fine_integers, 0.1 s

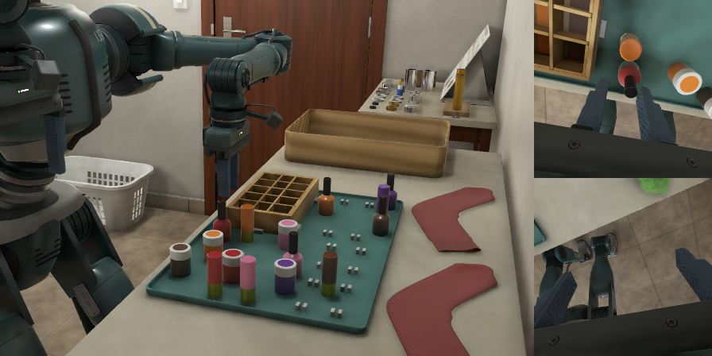R 310 -301 269, 0 0 -100, 0 -100 0, 110. L 323 163 111, 0 0 -100, 17 -99 0, 32. Base. Camera 886 -786 520, -43 84 -33, 89 46 2
31011,-30118,26932,-31415,5,6,11000,32251,16255,11125,31300,2634,-1,3204,0,0,0

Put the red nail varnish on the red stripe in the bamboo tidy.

31006,-30079,26970,-31412,9,-5,11000,31506,14919,11087,31271,2652,-45,3205,-2,0,0
